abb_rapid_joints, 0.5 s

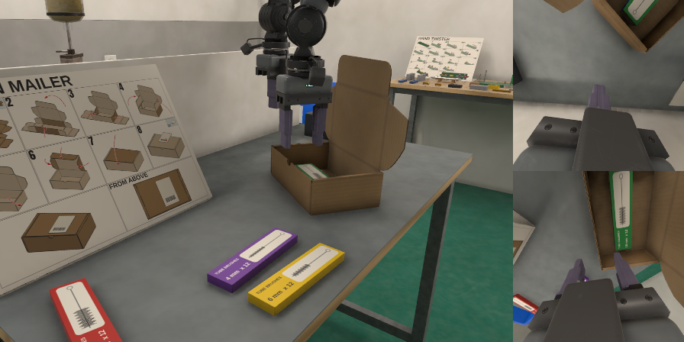R joints 75 21 -106 97 -70 -17 62, 402 -74 885, 0 0 -100, 97 25 0, 56. L joints 72 46 -101 112 -72 -20 106, 379 214 902, 0 0 -100, -74 -67 0, 0. Torso joints 518. Base. Camera 263 -841 1099, 6 94 -34, 100 -6 1
T_ROB_R: MoveAbsJ [75.0,20.7,-105.9,97.4,-70.4,-16.7,61.6], vmax, fine, tool0;
T_ROB_R: g_MoveTo 56.0;
T_ROB_L: MoveAbsJ [72.3,45.8,-100.9,111.6,-72.2,-20.1,106.0], vmax, fine, tool0;
T_ROB_L: g_MoveTo 0.0;
Set_torso [518.2];
Set_base [0.0,0.0,0.0];

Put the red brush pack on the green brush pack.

T_ROB_R: MoveAbsJ [74.6,40.6,-111.8,120.8,-67.6,-26.0,57.6], vmax, fine, tool0;
T_ROB_L: MoveAbsJ [72.3,45.7,-100.9,111.6,-72.2,-20.2,106.1], vmax, fine, tool0;
